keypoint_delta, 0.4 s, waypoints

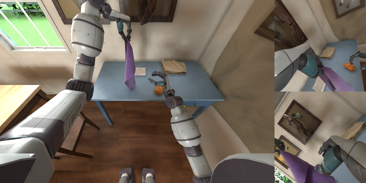R 117 473 548, -85 0 53, 52 -13 84, 44, tips 21 26 153, 30 90 155, 6 90 155. L -65 244 669, 19 98 4, -75 17 -64, 0, tips 21 -42 155, 29 -61 154, 6 -61 154. Base. Head 0 50. Camera 1545, 0 77 64, 100 0 0

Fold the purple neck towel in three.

R500500500498501496502499504t500500500i500499500m500500500 L500500500t502476492i500511495m500506497 B500500500 E500500
